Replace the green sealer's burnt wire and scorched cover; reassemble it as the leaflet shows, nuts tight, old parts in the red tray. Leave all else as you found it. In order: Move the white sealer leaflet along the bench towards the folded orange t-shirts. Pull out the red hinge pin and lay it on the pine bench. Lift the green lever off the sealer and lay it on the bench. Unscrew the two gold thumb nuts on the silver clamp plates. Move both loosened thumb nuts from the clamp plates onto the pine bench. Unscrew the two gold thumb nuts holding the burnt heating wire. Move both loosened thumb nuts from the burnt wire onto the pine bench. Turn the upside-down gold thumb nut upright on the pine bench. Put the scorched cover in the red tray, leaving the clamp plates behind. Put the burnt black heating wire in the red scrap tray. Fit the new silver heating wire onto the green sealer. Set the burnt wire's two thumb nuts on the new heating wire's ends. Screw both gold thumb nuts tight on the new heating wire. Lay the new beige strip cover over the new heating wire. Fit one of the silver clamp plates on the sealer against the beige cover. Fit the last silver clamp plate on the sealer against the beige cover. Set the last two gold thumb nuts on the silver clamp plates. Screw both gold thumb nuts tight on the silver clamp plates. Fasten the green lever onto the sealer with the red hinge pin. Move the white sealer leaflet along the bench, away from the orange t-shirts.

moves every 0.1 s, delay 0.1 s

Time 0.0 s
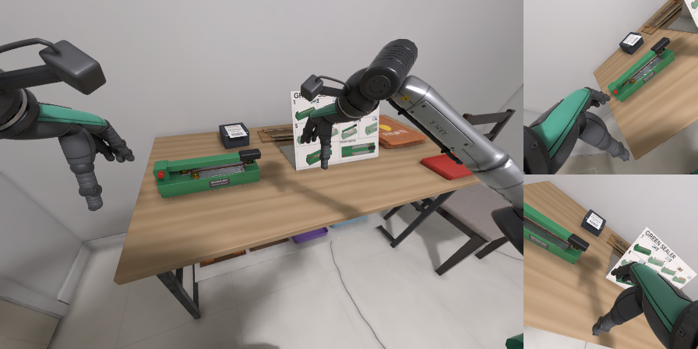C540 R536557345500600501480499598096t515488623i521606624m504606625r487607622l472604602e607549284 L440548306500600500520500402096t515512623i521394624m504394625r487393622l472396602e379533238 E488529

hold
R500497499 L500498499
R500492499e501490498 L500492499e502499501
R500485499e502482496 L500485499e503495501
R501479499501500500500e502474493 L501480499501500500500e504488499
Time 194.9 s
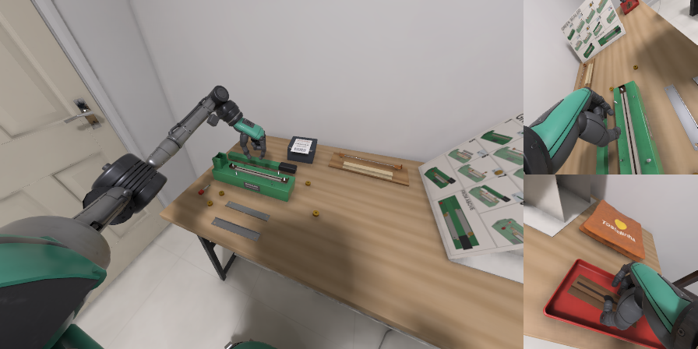C540 R687608238489599508552499586017t517524607i517570608m507544574r490541565l478540558e615534169 L490587381501600500401501515014t515474624i515433625m506457574r490460566l479461559e432556315 E523533

R449496525e488492481
R449498526l501499501
R449499526501499501500
R449499526
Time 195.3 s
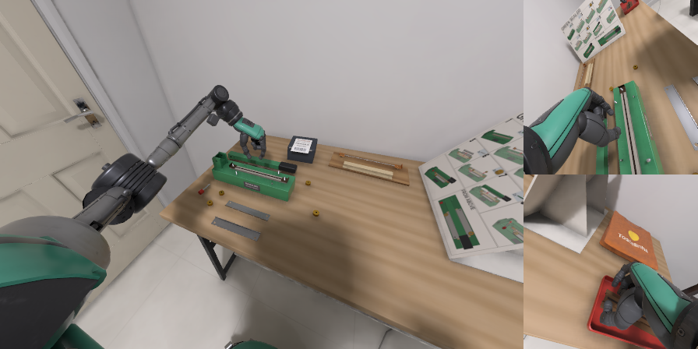C540 R669606247489599508551499586017t517524607i517570608m507544574r490540566l478540559e611530163 L490587381501600500401501515014t515474624i515433625m506457574r490460566l479461559e432556315 E523533

R449499525500499501500
R449499526
R449499526500499500500
R449498527
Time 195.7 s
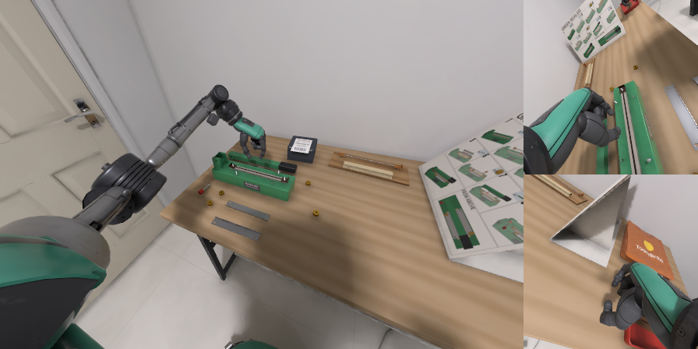C540 R648606258488599508550499587017t517524607i517570608m507544574r490540566l479539560e610526162 L490586381501600500401501515014t515474624i515433625m506457574r490460566l479461559e432556315 E523533

R450498527e505506506
R451497527500499501500e508511510 L496499502
R451497528e510514513 L488498507
R451496528 L481497511
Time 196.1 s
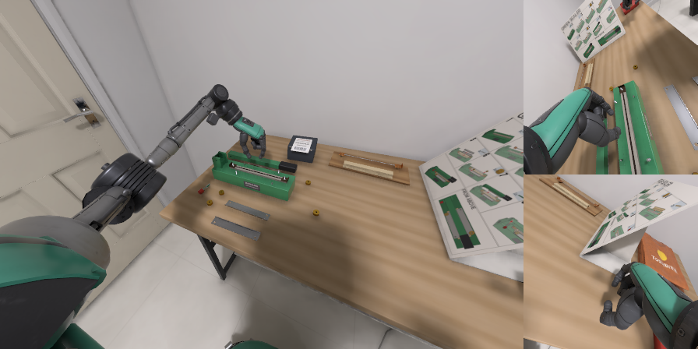C540 R624605270488599507548499588017t517524607i517570608m507544574r490540566l479539560e613528167 L489586382501600500401501515014t515474624i515433625m506457574r490460566l479461559e432555315 E523533

R450498528500499500500 L477499513
R451496529 L475496514
R451497529 L475497514
R452497529 L475497515
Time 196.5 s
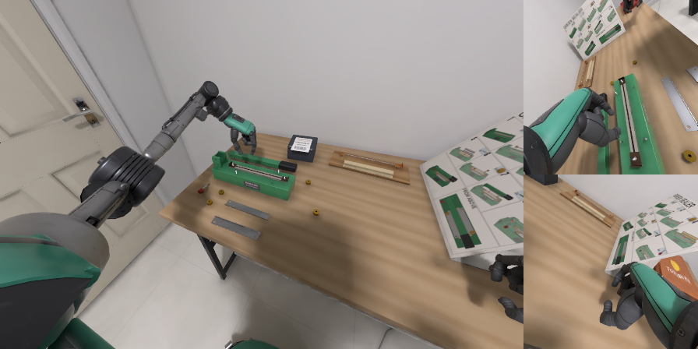C540 R604603282488599508548499588017t517524607i517570608m507544574r490540566l479539560e619535178 L479585387501600500401501515014t515474624i515433625m506457574r490460566l479461559e433551317 E523533

R452497530500499500500 L475497515
R454497533 L477497513
R455497534500499500500e505523557 L480498511
R456496536e500520560 L486498508
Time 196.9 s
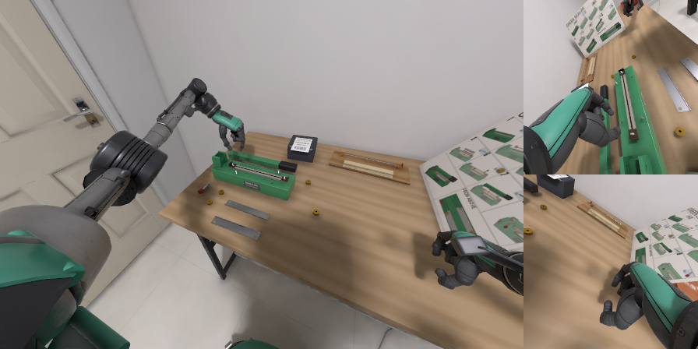C540 R586602293488599507547499588017t517524607i517570608m507544574r490540566l479539560e623543193 L470584392502600499401502515014t515474624i515433625m506457574r490460566l479461559e437545318 E523533

R458495537500499500500
R459496538 L498500501
R460496540500499500500
R461495542500499500500e479510557
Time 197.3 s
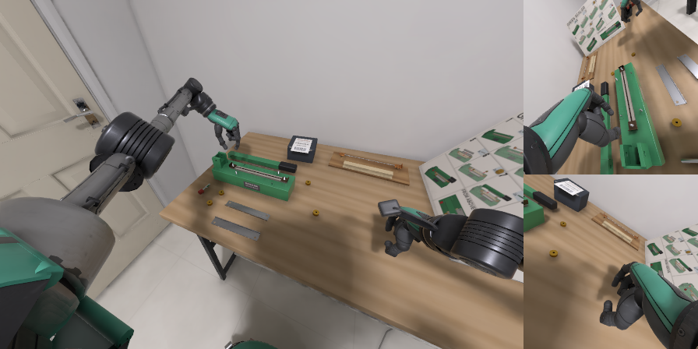C540 R567601311488599507546499589017t517524607i517570608m507544574r490540566l479539560e619554225 L467584394501600500401501515014t515474624i515433625m506457574r490460566l479461559e443538320 E523533

R462495542e476506554 L500499500e497503500
R463494542e472504551 Le494506499
R463495542500499500500e469504547
R462494542e465501544
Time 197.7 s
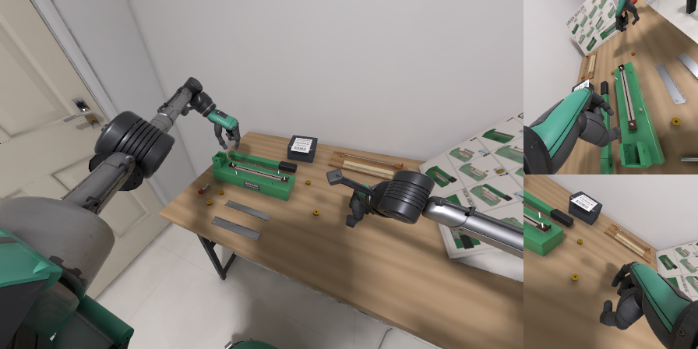C540 R553599326487599506545500589017t517524607i517570608m507544574r490540566l479539560e610555242 L467584394501600500401501515014t515474624i515433625m506457574r490460566l479461559e442538320 E523533

R463495542501499500500e463499540
R463496542e461498537
R464496542501499500500e458496534
R465498539e458496529
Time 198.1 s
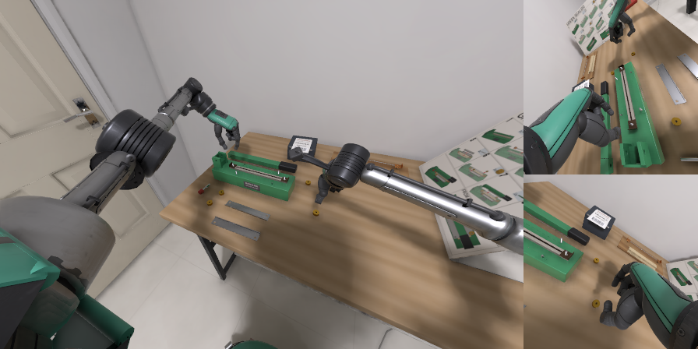C540 R537597344487599506544500590017t517524607i517570608m507544574r490540566l479539560e595555260 L467584394501600500401501515014t515474624i515433625m506457574r490460566l479461559e443538320 E523533

R467499537
R469501534
R471502533501499500500e457493518
R476505527e464489514
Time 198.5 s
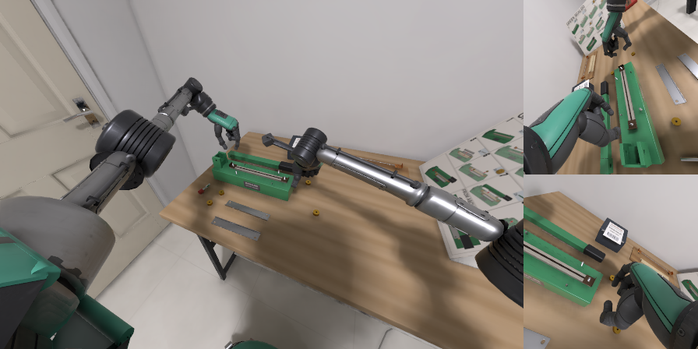C540 R521597361487599505543501590017t517524607i517570608m507544574r490540566l479539560e572552273 L467584394501600500401501515014t515474624i515433625m506457574r490460566l479461559e443537320 E523533

R486509518e477492508
R495509509e489498503
R500505503
R500502500
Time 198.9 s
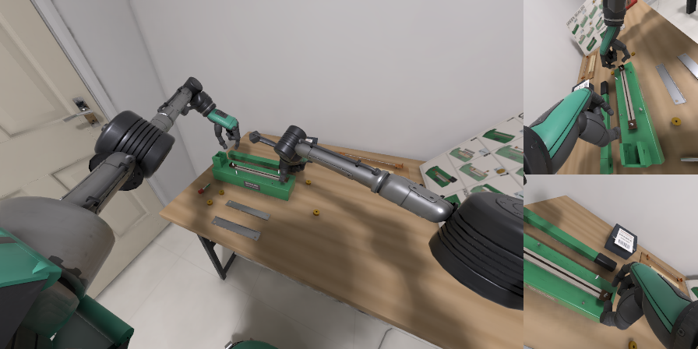C540 R515600367487599505543501590017t517524607i517570608m507544574r490540566l479539560e565550275 L467584394501600500401501515014t515474624i515433625m506457574r490460566l479461559e443538320 E523533

R500501500501500500500
hold
hold
hold
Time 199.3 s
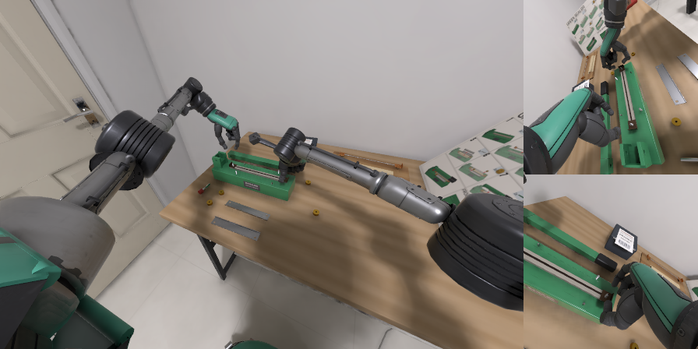C540 R515600368487599506543500590017t517524607i517570608m507544574r490540566l479539560e565550275 L467584394501600500401501515014t515474624i515433625m506457574r490460566l479461559e443538320 E523533

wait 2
R501504500
R502508501
R502510500
R501510500
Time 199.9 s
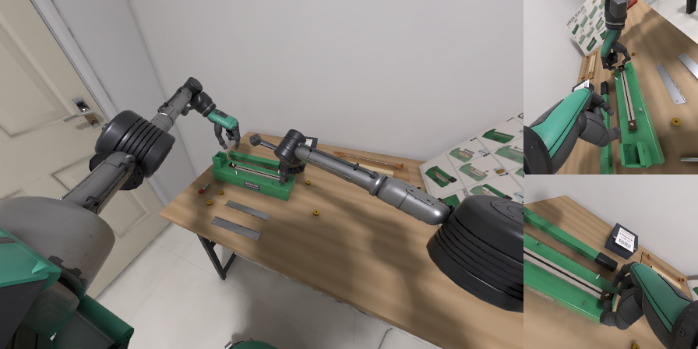C540 R516602368487599506543500590017t517524607i517570608m507544574r490540566l479539560e565551275 L467584394501600500401501515014t515474624i515433625m506457574r490460566l479461559e443538320 E523533

R500509500
R500508500
R500505499
hold
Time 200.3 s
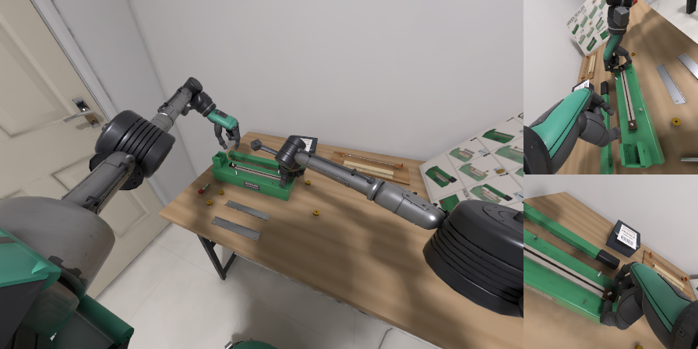C540 R516606368487599506543500590017t517524607i517570608m507544574r490540566l479539560e564553274 L467584394501600500401501515014t515474624i515433625m506457574r490460566l479461559e443538320 E523533

R500500500
R500500500
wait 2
Rt500505500i500495500
hold
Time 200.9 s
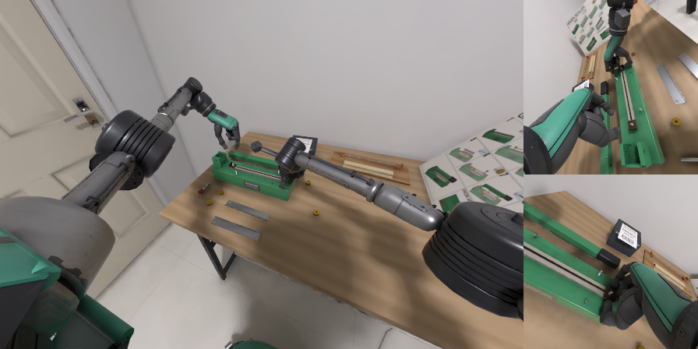C540 R516607368487599506543500590016t517525607i517569608m507544574r490540566l479539560e564553274 L467584394501600500401501515014t515474624i515433625m506457574r490460566l479461559e443538320 E523533

Ri500495500
Ri501495500
Rt500499500i501495500
Rt500498499i500499499
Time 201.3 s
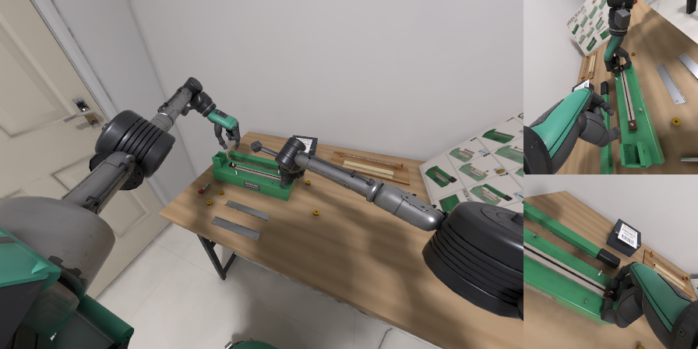C540 R516607368487599506543500590010t517529607i518564608m507544574r490540566l479539560e564553274 L467584394501600500401501515014t515474624i515433625m506457574r490460566l479461559e443538320 E523533

Rt500501498i500498498m500500499r500500499l500500499
Rt500503498m500500497r500500497l500500498
R500498500t501504499i501496499l500500497
R500494500m500500497r500500497
R500490500501500501500t500504499i501494498m500500497r500500497l501501497
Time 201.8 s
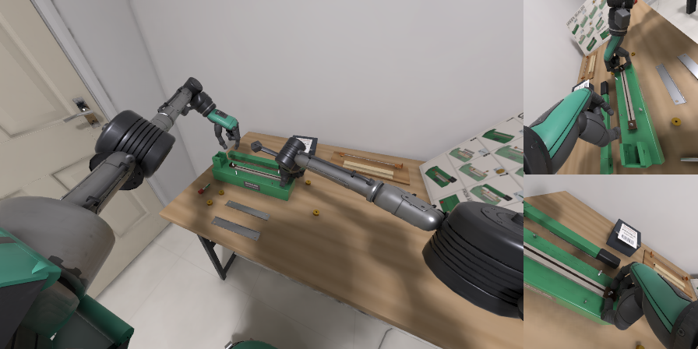C540 R516607368487599506543500590009t517529606i518563607m507544572r490540564l479539558e564553274 L467584394501600500401501515014t515474624i515433625m506457574r490460566l479461559e443538320 E523533

R500489499t500505498i501493497m500500497r500500497
R500488499501500502500t500506497i501492497m500500497r500500497l501501498
R501488500501500503500m500500497r500500497l500500498e508492500
R501488500501500503500e509489500
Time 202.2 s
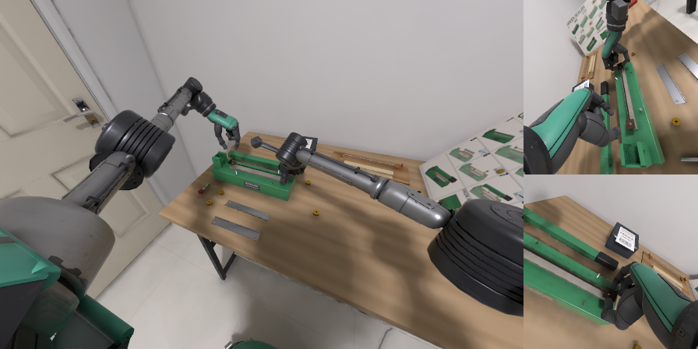C540 R516602368486599507543499590009t517529607i518562608m507544568r490540561l479540555e566552274 L467584394501600500401501515014t515474624i515433625m506457574r490460566l479461559e443538320 E523533

R501487500501500502500m500500497r500501497l500500498e506488501
R500488500e503490501
R500493499
R500498499m500501498r499501499l500501499 L500500499
